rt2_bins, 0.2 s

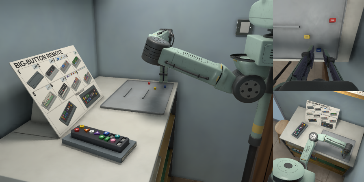R 568 -366 59, -1 2 -100, -3 -100 -2, 27. Camera 444 846 419, 22 -92 -34, -97 -23 0

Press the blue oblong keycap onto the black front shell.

0 128 127 124 128 128 127 197
